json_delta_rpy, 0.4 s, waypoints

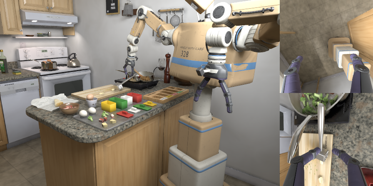R 70 -726 1069, -7 -40 -91, -30 88 -36, 31, tips 0 -24 146, 0 23 147. L 294 284 1140, 0 0 -100, 0 -100 0, 126, tips 0 75 146, 0 -74 147. Base. Camera 912 747 1376, -53 -81 -27, -84 54 1

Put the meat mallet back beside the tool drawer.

{"right": {"position": {"x": 28.3, "y": -26.6, "z": -39.1}, "rotation": {"roll": -0.7, "pitch": -8.3, "yaw": 3.6}, "grip": 0.26, "thumb": {"thumb_x": 0.0, "thumb_y": -0.6, "thumb_z": 0.2}, "index": {"index_x": 0.0, "index_y": 1.8, "index_z": 0.3}}, "left": {"position": {"x": -0.2, "y": 0.1, "z": 0.0}}}
